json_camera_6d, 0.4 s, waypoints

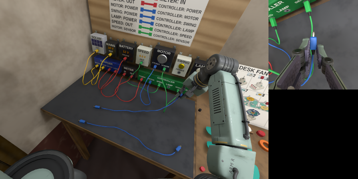R 241 28 612, -18 42 89, 71 68 -18, 12. Base. Camera 523, 8 -73 -68
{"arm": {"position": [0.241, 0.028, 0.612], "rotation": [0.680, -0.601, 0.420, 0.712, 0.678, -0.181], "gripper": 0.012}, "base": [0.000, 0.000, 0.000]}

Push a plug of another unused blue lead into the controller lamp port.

{"arm": {"position": [0.217, 0.002, 0.678], "rotation": [0.472, -0.717, 0.512, 0.818, 0.574, 0.049], "gripper": 0.000}, "base": [0.000, 0.000, 0.000]}
